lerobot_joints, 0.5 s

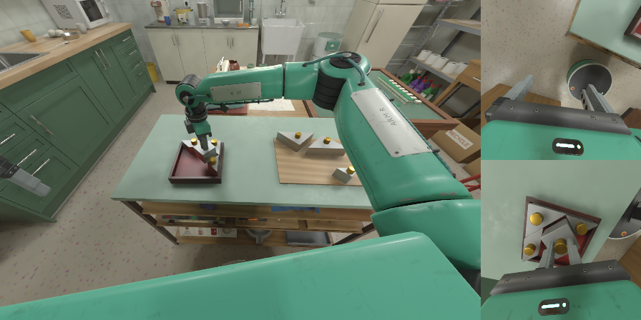R joints 100 8 -102 84 -79 80 -34, 590 59 126, 0 0 -100, -95 -30 0, 25. L joints 103 91 -79 127 -75 109 -140, 369 446 249, 0 0 -100, 0 -100 0, 110. Torso joints 546. Base. Camera 131 -9 553, 64 -10 -76, -15 -99 0
{"right_j1.pos": 100.0, "right_j2.pos": 8.4, "right_j3.pos": -102.0, "right_j4.pos": 83.6, "right_j5.pos": -78.8, "right_j6.pos": 80.5, "right_j7.pos": -34.3, "right_grip.pos": 23, "left_j1.pos": 103.4, "left_j2.pos": 90.5, "left_j3.pos": -79.2, "left_j4.pos": 127.5, "left_j5.pos": -74.9, "left_j6.pos": 109.1, "left_j7.pos": -140.5, "left_grip.pos": 100, "t1.pos": 546.2, "forward.pos": 0.0, "left.pos": 0.0, "turn_left.pos": 0.0}

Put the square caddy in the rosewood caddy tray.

{"right_j1.pos": 99.2, "right_j2.pos": 8.5, "right_j3.pos": -102.5, "right_j4.pos": 83.7, "right_j5.pos": -79.5, "right_j6.pos": 79.7, "right_j7.pos": -34.3, "right_grip.pos": 0, "left_j1.pos": 103.4, "left_j2.pos": 90.5, "left_j3.pos": -79.2, "left_j4.pos": 127.5, "left_j5.pos": -74.9, "left_j6.pos": 109.1, "left_j7.pos": -140.5, "left_grip.pos": 100, "t1.pos": 546.3, "forward.pos": 0.0, "left.pos": 0.0, "turn_left.pos": 0.0}
